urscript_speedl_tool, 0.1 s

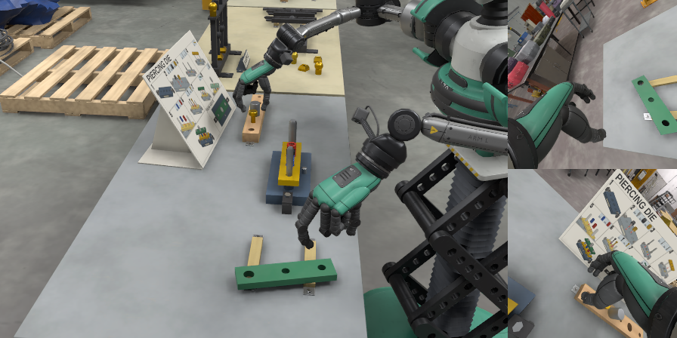R 1 650 1453, 1 100 -2, -100 1 -3, 42, tips 15 18 125, 24 75 125, 7 75 126, -10 40 66, -21 39 60. L 130 566 744, 0 100 0, 94 0 33, 66, tips 15 -6 125, 24 -87 125, 6 -87 126, -10 -40 66, -22 -39 59. Base. Camera 782, 0 51 86, 100 0 0

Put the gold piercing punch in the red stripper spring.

speedl(in_tool([-0.229, 0.002, 0.021, -0.05, -0.01, 0.31]), a=5) # right
rq_move(143) # right
set_thumb([0.000, 0.000, 0.000]) # right
set_index([0.000, 0.000, 0.000]) # right
set_middle([0.000, 0.000, 0.000]) # right
set_ring([0.000, 0.000, 0.000]) # right
set_little([0.000, 0.000, 0.000]) # right
speedl(in_tool([0.000, 0.000, 0.000, 0.00, 0.00, 0.00]), a=5) # left
rq_move(80) # left
set_thumb([0.000, 0.000, 0.000]) # left
set_index([0.000, 0.000, 0.000]) # left
set_middle([0.000, 0.000, 0.000]) # left
set_ring([0.000, 0.000, 0.000]) # left
set_little([0.000, 0.000, 0.000]) # left
set_base([0.000, 0.000, 0.00])
